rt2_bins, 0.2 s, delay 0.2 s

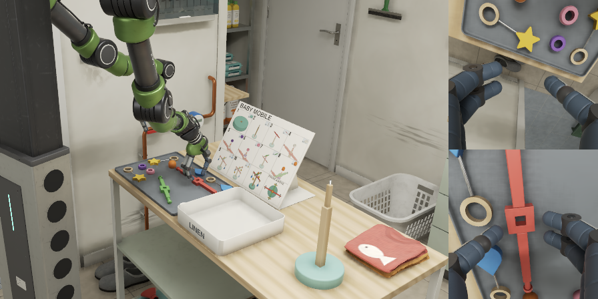R 568 -46 46, 0 0 -100, -97 25 0, 42, tips 0 -30 145, 12 29 146, -12 29 146. L 600 221 164, 0 0 -100, -100 0 0, 45, tips 0 32 145, 12 -30 146, -12 -30 146. Base. Camera -867 -1222 964, 74 54 -40, 60 -80 3

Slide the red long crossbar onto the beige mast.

0 129 128 123 128 128 128 170 128 128 128 128 128 128 128 128 128 128 128 128 128 128 128 163 128 128 128 128 128 128 128 128 128 128 128 128
